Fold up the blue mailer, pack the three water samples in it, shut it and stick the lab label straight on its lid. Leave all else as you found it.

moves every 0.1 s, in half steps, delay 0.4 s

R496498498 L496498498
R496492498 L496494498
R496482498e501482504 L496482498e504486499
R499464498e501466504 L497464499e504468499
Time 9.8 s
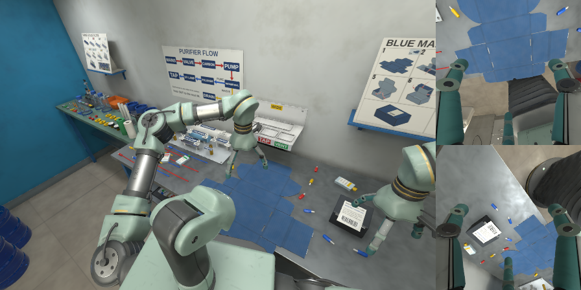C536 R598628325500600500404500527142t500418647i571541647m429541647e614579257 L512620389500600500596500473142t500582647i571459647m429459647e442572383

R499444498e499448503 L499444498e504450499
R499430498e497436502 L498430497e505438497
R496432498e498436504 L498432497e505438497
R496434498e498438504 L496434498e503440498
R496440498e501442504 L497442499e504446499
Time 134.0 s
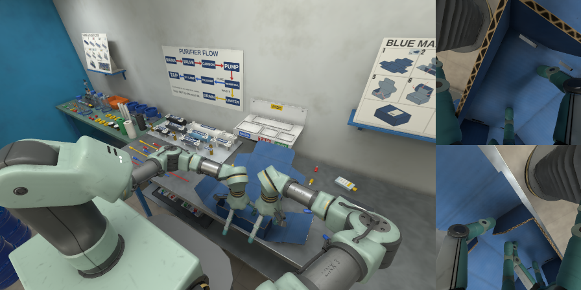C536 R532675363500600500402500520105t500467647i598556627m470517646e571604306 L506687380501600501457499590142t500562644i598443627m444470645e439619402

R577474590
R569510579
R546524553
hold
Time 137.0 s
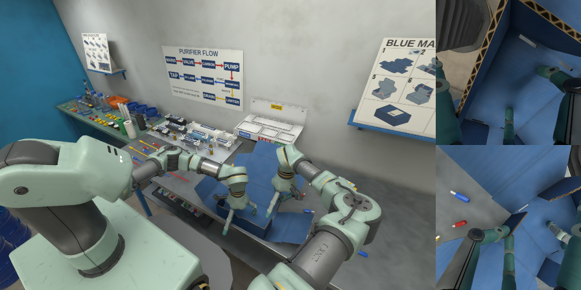C536 R551669383500600500402500520070t500495643i598556627m492507640e565599315 L506687380501600501457499590142t500562644i598443627m444470645e439619402

hold
hold
hold
R501500497
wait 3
R482498488493500505500
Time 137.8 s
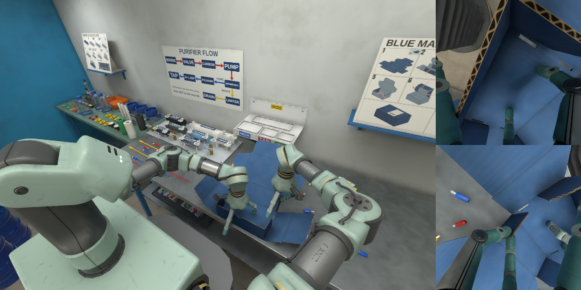C536 R551669383500600500402500520069t500497644i598556627m492509640e565598315 L506687380501600501457499590142t500562644i598443627m444470645e439619402

R464498476488500508500
R451504464485500510500
R449510455486500507500
R452522451
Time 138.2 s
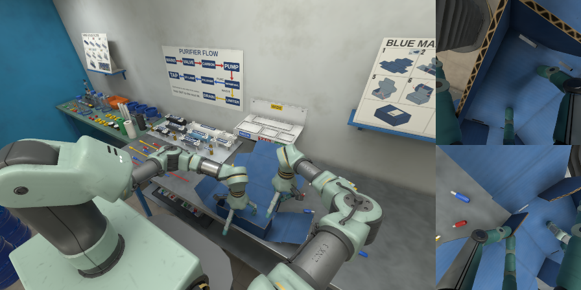C536 R552669383500600500402500520069t500497644i598556627m492509640e565599315 L506687380501600501457499590142t500562644i598443627m444470645e439619402

R457530452497500502500
R466534461505500497500
R476534473512500492500
R485532481515500490500
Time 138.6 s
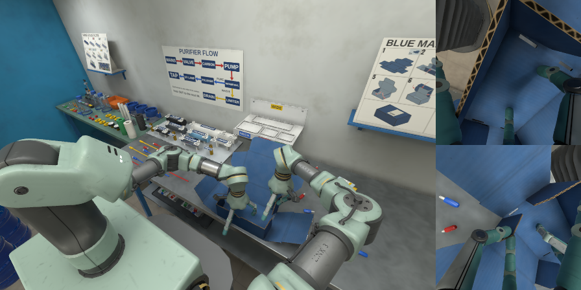C536 R546669378496600494402497520069t500497644i598556627m493509640e565599315 L506687380501600501457499590142t500562644i598443627m444470645e439619402

R491530487518500490500
R494524492
hold
hold
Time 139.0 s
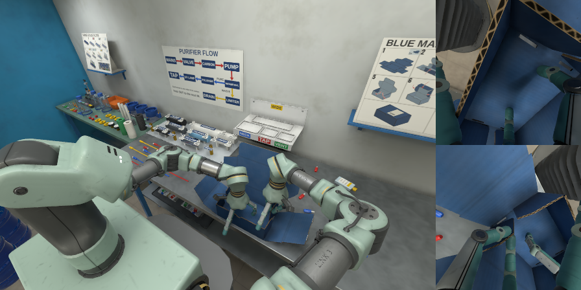C536 R540674372497600495402498520069t500497644i598556627m493509639e568602311 L506687380501600501457499590142t500562644i598443627m444470645e439619402

hold
R500514500499500498500
hold
hold
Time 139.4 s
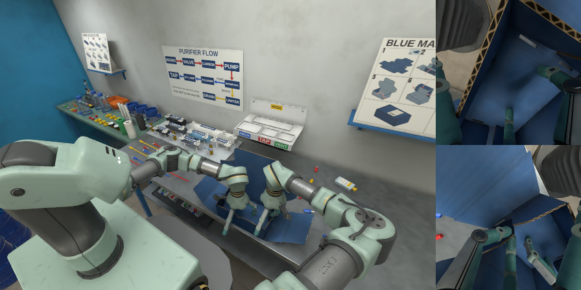C536 R539676371502600503402501520069t500498643i598556627m493510638e569604308 L506687380501600501457499590142t500562645i598443627m444470645e439619402

hold
L493476500
L494434502
L497390502i504499496m500501501
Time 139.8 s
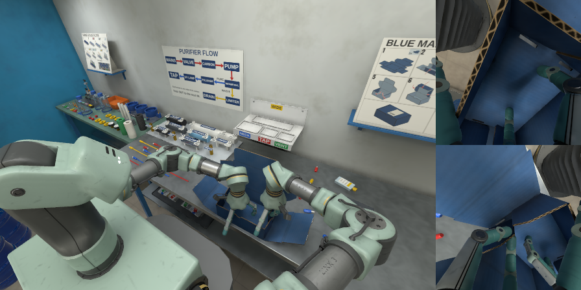C536 R539676371502600504402501520069t500498643i598556627m493510638e569604308 L506687380501600501457499590142t500562645i598443627m444470645e439619402

Ri498499501 L498360501499498498500
Ri498500501 L493356500500496493500i504499496
Ri497499502 L491392501502496492500i501500499
Ri496499503 L494436502501496494500i499500501
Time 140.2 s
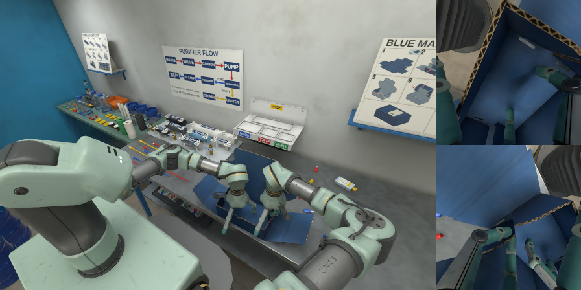C536 R539676371502600503402501520069t500499643i599557626m494510638e569604308 L505683380500600500456500590142t500559645i597443627m441471645e439618403

Ri498499502
Ri500501500 Li498501501
Li499501501
R499498498500500500500 Li499501501
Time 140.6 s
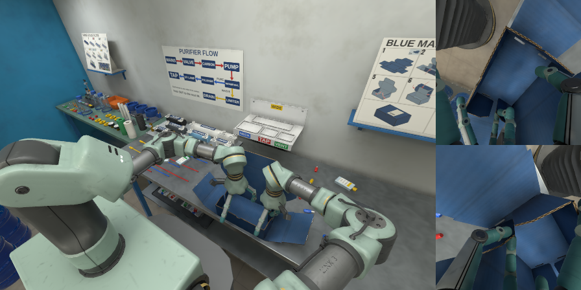C536 R539676371502600503402501520067t500498643i596556628m493510638e570604308 L505664381503600501454501589142t500559645i601442624m443471646e438606406

Ri500499500
hold
Ri500498501 Li499500500
R500500500
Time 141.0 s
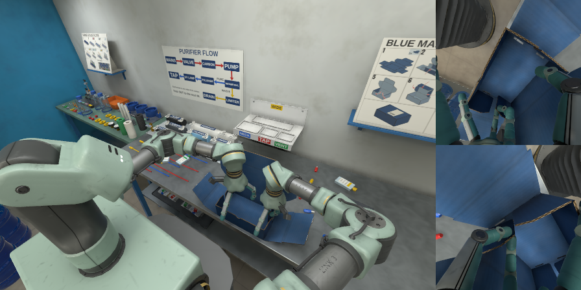C536 R539676371502600503402501520069t500499643i598557626m493510638e570604308 L505662381504600501454501589141t500559645i598444627m443471646e437604407

Ri502500498
Ri501500499 Li502499498
R500506500 L496488501501500497500
R503514501 L492468503501498494500
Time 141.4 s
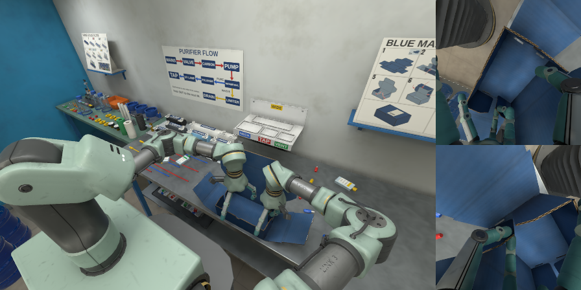C536 R539676371502600503402501520068t500498643i597556627m493510639e570604308 L505662381504600501454501589140t500559645i597444628m443471646e437604407

R504518502 L487438509503492486500
L479406515503486473500
Ri499501500 L478404518504484471500
R503516501i498502500 L485432513
Ri498503501 L493464507502494489500
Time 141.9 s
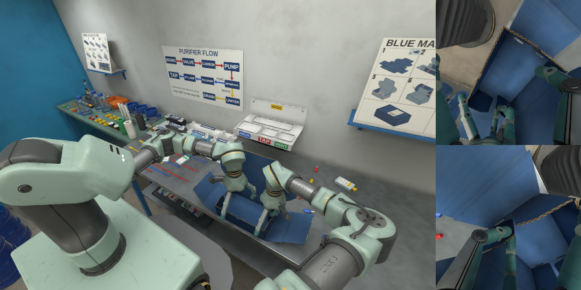C536 R539676371502600503402501520068t500498643i598556627m493510639e570604308 L505660381505600501454501589140t500559645i596445628m443471646e437603407

hold
Ri499502500
hold
hold
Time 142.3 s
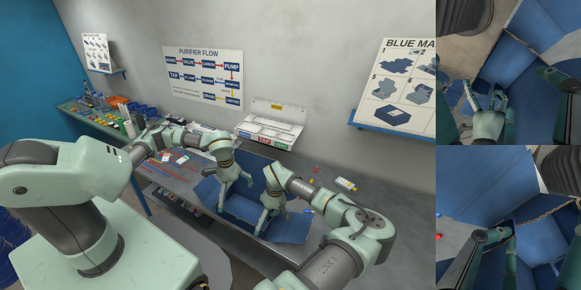C536 R539676371501600503402501520068t500498643i598556626m493510638e569604308 L502649383516599503449506586140t500559645i596444628m443471646e429599410

Ri501498500
Ri502497500
Ri502496500 L496500501
Ri501496501
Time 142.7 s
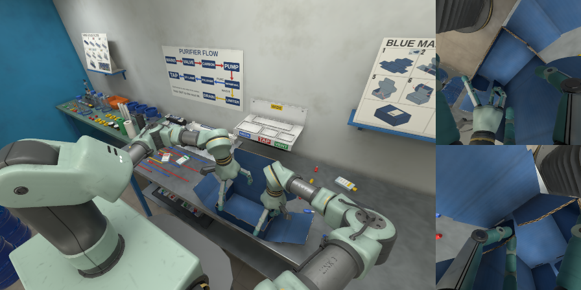C536 R539676371501600503402500519071t500499643i601560623m493510638e570604308 L502646384519598504447507585140t500559645i596444628m443471646e428598411

Ri498497503
Ri495499504
hold
hold
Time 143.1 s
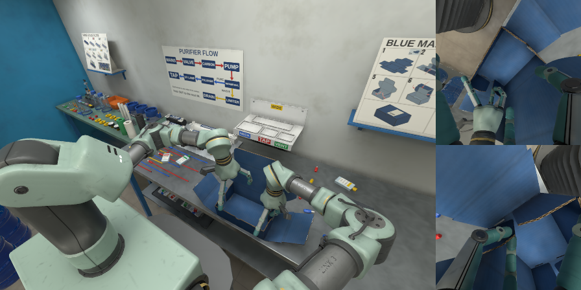C536 R539676371501600503402500520072t500499643i603557622m493510638e569604308 L502646384519598504447507585140t500559645i596444628m443471646e428598411

Ri497503501
Ri498505500 Lt500486500i492505508m517505501
Ri499506499 Lt500477500i486508512m518506501
Lt500477500i486508512m517506501
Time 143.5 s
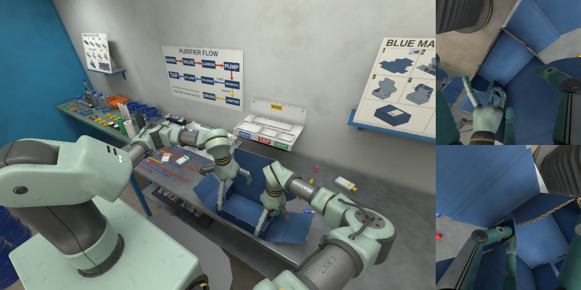C536 R539676371501600503402501520068t500499643i599555626m493510638e569604308 L501646384519598504447507585140t500559645i596444628m443471646e427598411

Lt500480499i485508510m510505500
R503514501501502497500i499499501 Lt500482498i485509509m506503500
L500498500t500484498i484509508
Lt500491500i484509507
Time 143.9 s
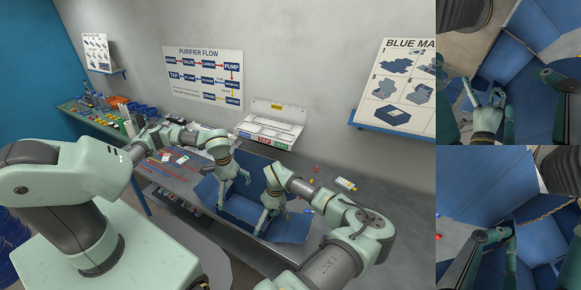C536 R539676371501600503402500519071t500499643i600560623m493510638e569604308 L501646384519598504447507585121t500547646i591448633m454474647e427598411

Lt500498502i484509506
Lt500503503i484510505
Lt500503502i483510504
Li483510503
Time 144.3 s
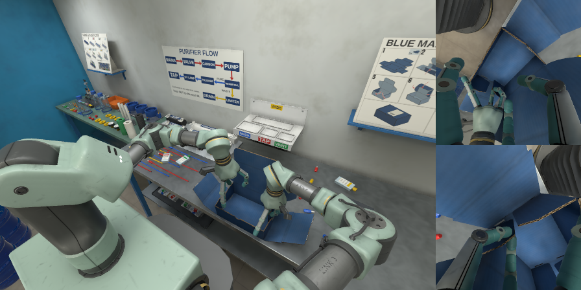C536 R539676371501600503402500520072t500499643i601560622m493510638e570604308 L501646384519598504447507585084t500523644i573458645m463479647e427598411

Li483509501
Li483509500
Li483510499
Li484510498
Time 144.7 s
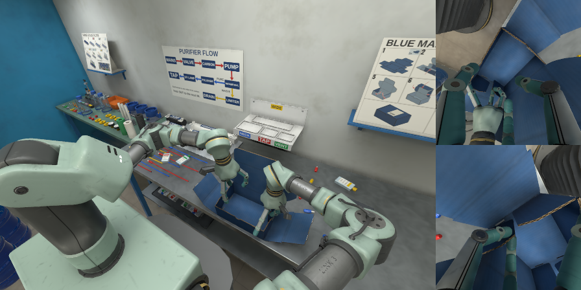C536 R539676371501600503402500520072t500499643i601560622m493510638e569604308 L501646384519598504447507585069t500522647i554469652m464479647e427598411

L510498500502492492500i484510497
L539498504506476474500i484509496
L567498509510460454500i484509495
L587498510511448439500i485509494
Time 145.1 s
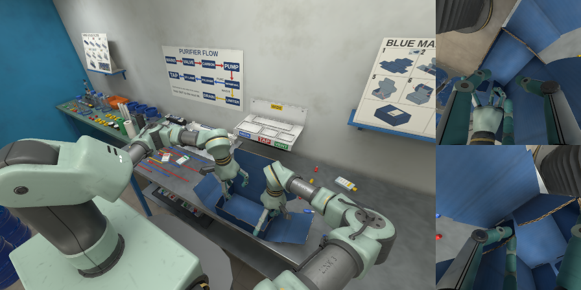C536 R539676371501600502402500520072t500499643i601560622m493510638e569604308 L501646384519598504447507585056t500523647i537478653m464479647e427598411

L589498516508450438500i485508493
L574496527505466455500i486508492
L555496537503482473500i486508491
L542498547i487508490
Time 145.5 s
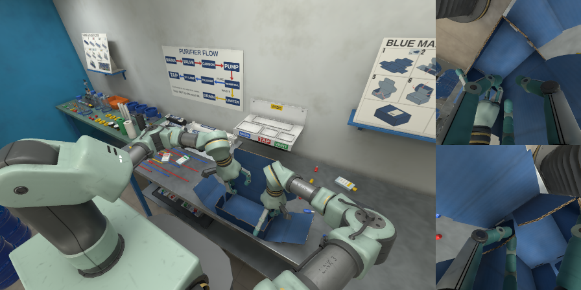C536 R539676371501600502402500520072t500499643i601560622m493510638e569604308 L506646385528595509440510580039t500523647i516491649m464479647e428601410

L534502549i488507489
L534506549i489506489
L532510551i492504491m497500500
L532514551i495503492m494501501
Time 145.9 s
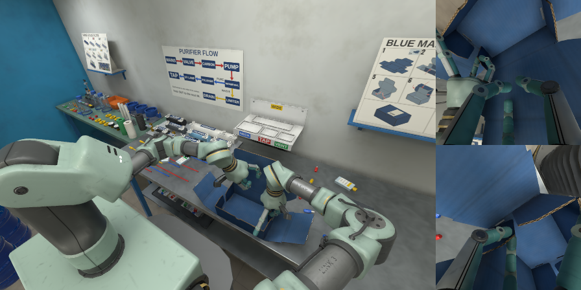C536 R539676371501600502402500520072t500499643i601560622m493510638e569604308 L519645389549585521429525566027t500523647i499500640m464479647e429610409

L528514544i497502494m492501501
L519510531i498501494m489501501
L506502508i498501494m488500501
L489492484i498501494m488499500
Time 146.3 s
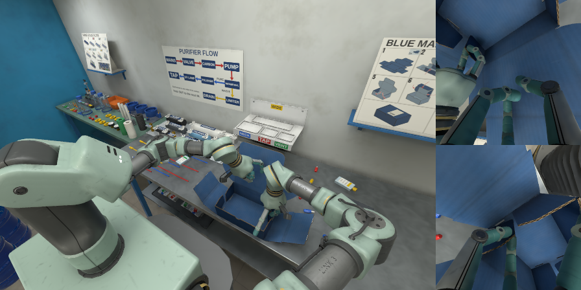C536 R539676371501600503402500520072t500499643i601560622m493510638e569604308 L525646396551583522429526566036t500523647i486508628m467479646e431611408

L474486462i499501494m492498500
L464482447t500499499i499501494m498498500
L459484441t500497498i499501494m506497500
L459488436i499500494m514498499
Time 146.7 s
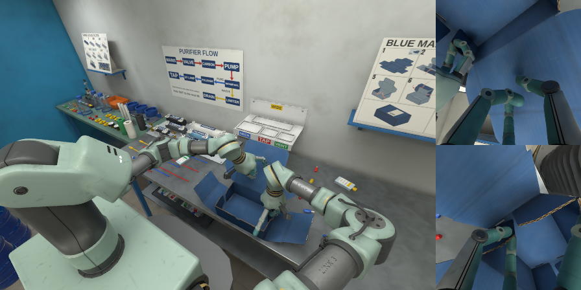C536 R539676371501600502402500520072t500499643i601560622m493510638e569604308 L528648401551583522429526566041t500523647i483510620m462480647e432612407

L463490443t500496497i500500494m519499498
L473494460i500500495m507502500
L485496479t500497497i500500494m498503500
Lt500498498i500500495m493502501
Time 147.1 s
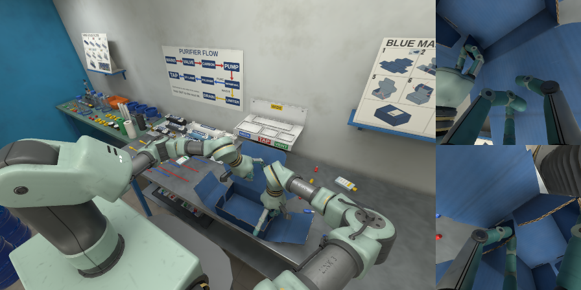C536 R539676371501600502402500520072t500499643i601560622m493510638e569604308 L524646395551583522429526566045t500522646i481511613m457478647e430611408

Lt500498497i500500494
Lt500498498i501500495
Lt500498498i501500494m498500500
L485498506499506506500i501499495
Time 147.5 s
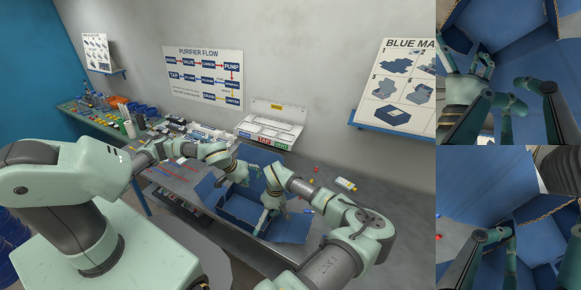C536 R539676371501600502402500520072t500499643i601560622m493510638e569604308 L519645388551583522429526566035t500518643i481511606m470479646e429611408

L450496522496520519500i501499496
L412494541491536533500
L385494555487546541500
L374492560485552542500
